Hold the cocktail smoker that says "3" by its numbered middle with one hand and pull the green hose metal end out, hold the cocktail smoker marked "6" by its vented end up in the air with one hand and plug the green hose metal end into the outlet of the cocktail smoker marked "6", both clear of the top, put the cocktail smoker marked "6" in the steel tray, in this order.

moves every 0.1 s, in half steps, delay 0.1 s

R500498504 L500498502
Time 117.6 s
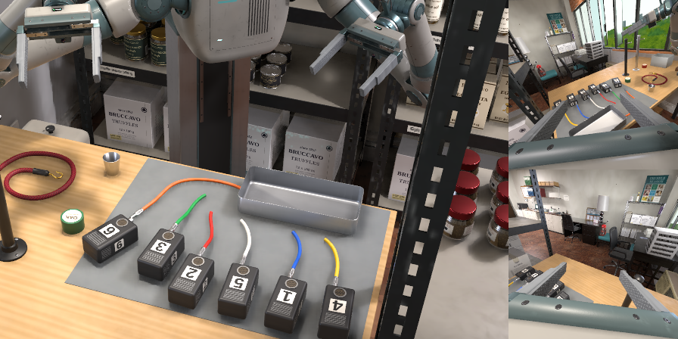C538 R415693567514536408401507488128e352732643 L556717614436535431428505569128e630765693

R502502502 L498500500502500502500
R506508500504500498496 L494504496506500504492
R512522494508500496500 L486510488512502508500
R516536490514498494496 L476518479520502514486
R524554483520498490500 L463526471528504517500
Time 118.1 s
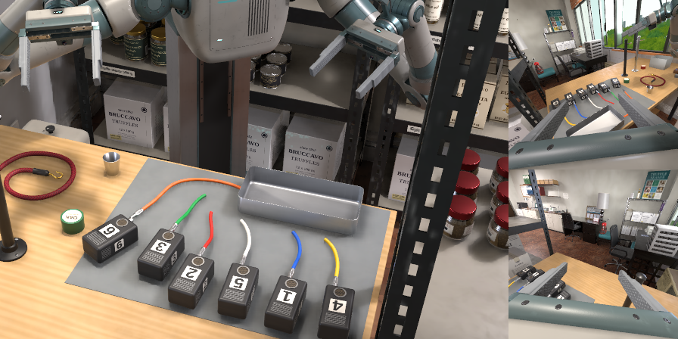C538 R417696565515539409401509488120e352732643 L553718612434536434428497569112e628765690

R528570479526496485495 L455532463534504521493
R534580477530496485500 L453532461539504523500
R535586475534496483496 L451534459541504525493
R537586475534496483500 L451534459541504525500
R537588475534496483495 L451534459539504525492
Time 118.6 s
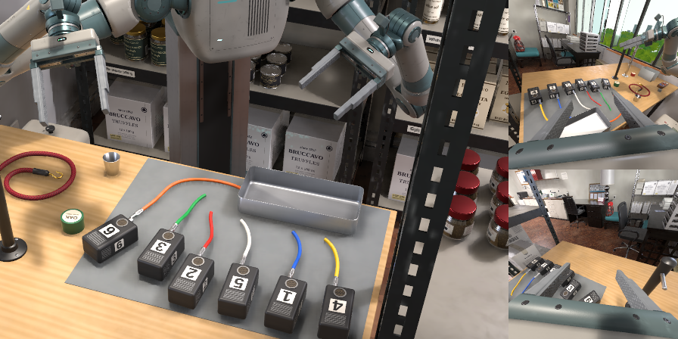C538 R423713560523556420403523489111e352731643 L543726603426541447434466566098e620766681

R538588477534496483500 L449532461539504525500
R538588477534496483495 L449532459539504525493
R538584477532498485500 L449530459541504525500e445510459
R542582477530500487496e498458486 L451530459541504523492e443510461
R542572483526502491500 L455528463536504521500
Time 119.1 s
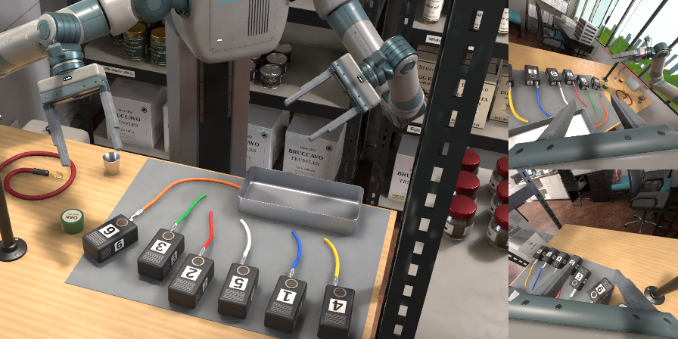C538 R431731554531570435407535494097e351728642 L533732595417540461444438555075e612768674

R534558489520504496500 L463524471528502517500
R528544495516506500500e517490468 L471518477524502515500
R528540497512506504495e539542451 L474516479522502514493
R540546497514510510500e568584424 L467518471526502517500
R552556497516516516495e594596406 L459524465532502521492
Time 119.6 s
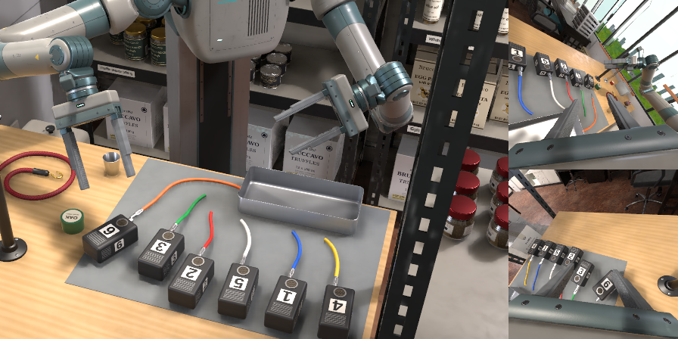C538 R438745552528579445407536504092e356726633 L524738588411536473455420540068e601770667

R564560499516520520500e616588395 L455528459537502523500
R568560501516522522496 L453528459539504523493
R568560503517522524500e612542410 L451528459539504523500
R566560503517522524495e602514418 L447528461537504523491
R564558503517522524500e596494424 L441532465532502519500
